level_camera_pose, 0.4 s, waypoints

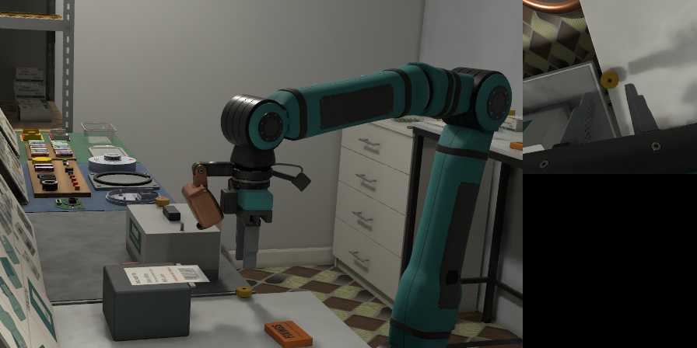R -2 398 1256, 0 100 0, 28 0 -96, 36. Base. Camera 465, 1 20 98, 100 -6 0
R500599564500600500528500404036 B500500500

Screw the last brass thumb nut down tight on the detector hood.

R500613564500600500529500404036
